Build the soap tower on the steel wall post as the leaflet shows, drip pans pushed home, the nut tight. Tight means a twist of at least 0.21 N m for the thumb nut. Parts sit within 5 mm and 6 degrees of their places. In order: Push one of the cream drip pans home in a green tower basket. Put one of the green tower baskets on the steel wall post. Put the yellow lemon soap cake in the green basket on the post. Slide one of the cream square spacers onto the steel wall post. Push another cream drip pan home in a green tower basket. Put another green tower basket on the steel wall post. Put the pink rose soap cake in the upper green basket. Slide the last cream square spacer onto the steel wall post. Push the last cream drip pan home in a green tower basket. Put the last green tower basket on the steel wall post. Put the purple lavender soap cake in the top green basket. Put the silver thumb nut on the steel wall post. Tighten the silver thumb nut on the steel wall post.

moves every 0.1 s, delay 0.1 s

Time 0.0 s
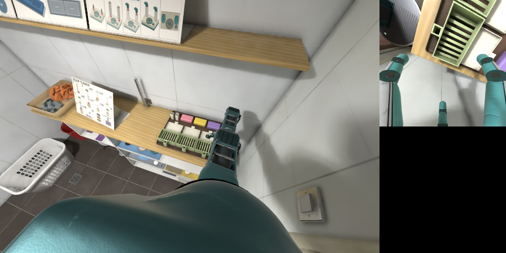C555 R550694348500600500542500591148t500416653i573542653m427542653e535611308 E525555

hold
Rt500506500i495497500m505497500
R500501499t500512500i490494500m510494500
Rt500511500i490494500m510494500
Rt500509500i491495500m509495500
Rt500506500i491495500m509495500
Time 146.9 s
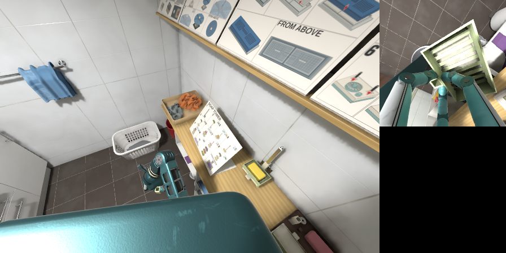C549 R461686307500600497589501545014t500480651i505503651m482510651e503645259 E583549

Ri477487482m530484479 E480500
E451500
E417500
E386500
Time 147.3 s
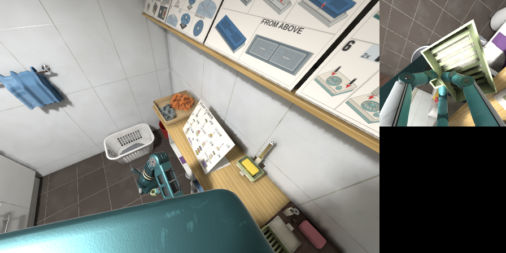C549 R456686304500600497586501551014t500480651i505503651m482510651e500645258 E579549

E363500
E351500
E352500
E365500
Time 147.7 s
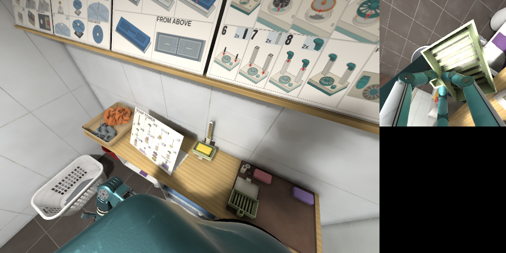C549 R421686264502600498541501591014t500480651i505503651m482510651e484645252 E544549

E389500
E423500
hold
hold
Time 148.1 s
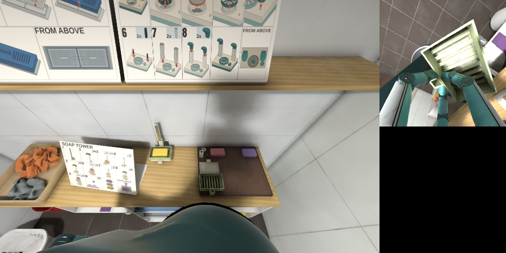C549 R414686225503600499497501600014t500480651i505503651m482510651e476645242 E518549

hold
hold
hold
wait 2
R498501502
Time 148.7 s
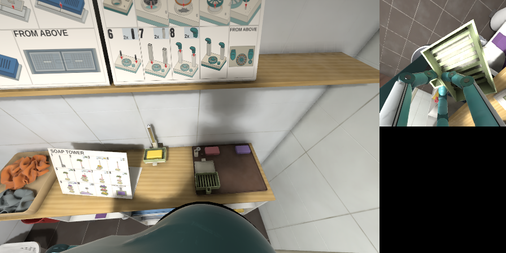C549 R414686221503600499493501600014t500480651i505503651m482510651e475645241 E516549

R495504506
R489509512500499500500
R483513519500497500500
R475518529500495500500
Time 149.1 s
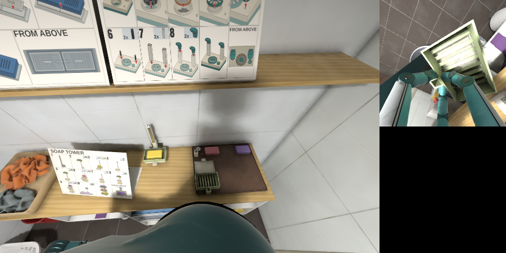C549 R412688224503600499492501600014t500480651i505503651m482510651e473644241 E516549

R470522537501492501500
R468522543502486502500
R470519544502481502500
R475514543502477503500
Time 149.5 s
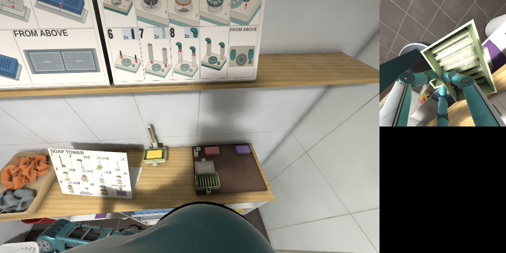C549 R398698241502600500476500597014t500480651i505503651m482510651e461638247 E516549

R481509540503474504500
R486503536504471505500
R489499531504471505500
R492496527504471504500t500523487m530484478
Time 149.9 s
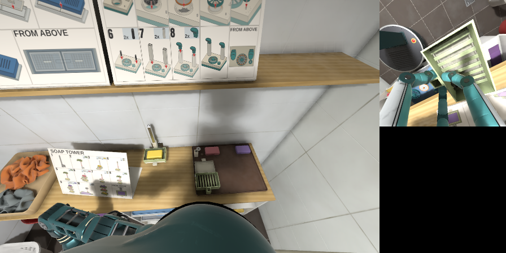C549 R391701257495600504441494581014t500480651i505503651m482510651e446624254 E516549

R492494526504471504500
R493492525504471503500
R494490524504471502500
R494489522504471502500
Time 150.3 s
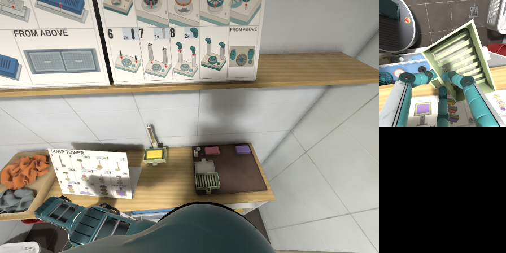C549 R387699269488599506414487549014t500480651i505503651m482510651e439616258 E516549

R494487522504471501500
R494485523504472500500
R495482524504472499500
R495479525503471497500
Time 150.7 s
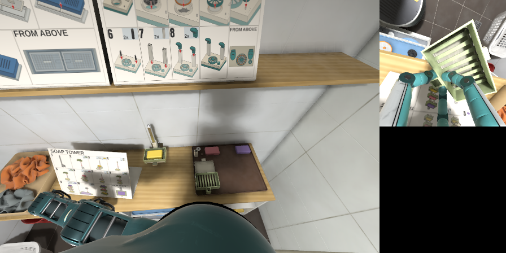C549 R384693278485599505402484509014t500480651i505503651m482510651e436611260 E516549

R495475525503471496500
R495469527503472495500
R497465530503473494500
R497457534502473493500
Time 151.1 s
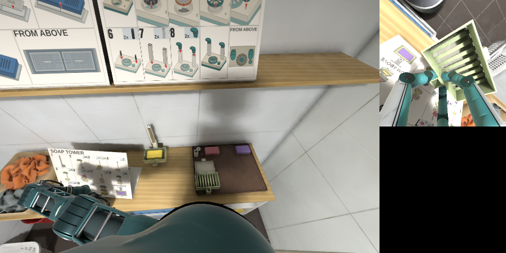C549 R383684288488599503405490472014t500480651i505503651m482510651e434605263 E516549

R498451536501475493500
R500445539500477493500
R504444540500480492500
R507444541500483493500
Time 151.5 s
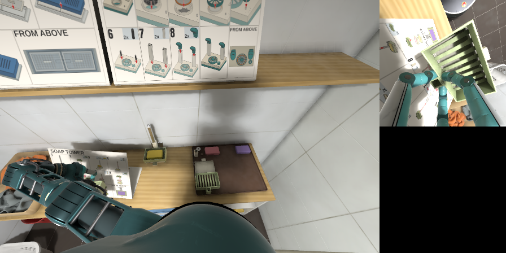C549 R383660306498600502423500436014t500480651i505503651m482510651e431597269 E516549

R512447542501486494500
R519452545502489494500
R525459548502492495500
R532471550503497496500i478487483m530484479
